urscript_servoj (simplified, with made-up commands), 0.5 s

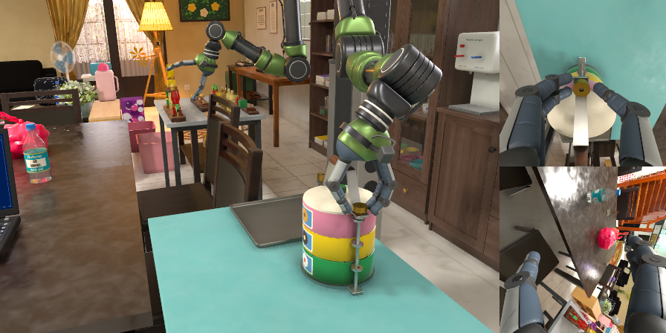R joints 12 -13 135 0 -109 0, 475 -304 1087, 79 -17 -59, 58 -12 80, 126, tips 0 -75 146, 12 74 147, -12 74 147. L joints 73 35 61 40 -89 99, 320 775 983, 0 0 -100, 99 -16 0, 30, tips 0 24 145, 12 -23 147, -12 -23 147. Torso joints 757. Base. Camera 696 1388 1288, -26 -91 -31, -96 28 -3
right: servoj([0.2127, -0.2183, 2.3562, 0.0006, -1.8999, -0.0010])
right: rq_move(0)
right: set_thumb([0.000, -0.075, 0.146])
right: set_index([0.012, 0.074, 0.147])
right: set_middle([-0.012, 0.074, 0.147])
left: servoj([1.2802, 0.6034, 1.0651, 0.6941, -1.5593, 1.7352])
left: rq_move(193)
left: set_thumb([0.000, 0.024, 0.145])
left: set_index([0.012, -0.023, 0.147])
left: set_middle([-0.012, -0.023, 0.147])
set_torso([0.757])
set_base([0.000, 0.000, 0.0000])

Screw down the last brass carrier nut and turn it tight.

left: rq_move(222)
left: set_thumb([0.000, 0.017, 0.146])
left: set_index([0.012, -0.014, 0.147])
left: set_middle([-0.012, -0.018, 0.147])
set_base([0.000, 0.000, -0.0002])
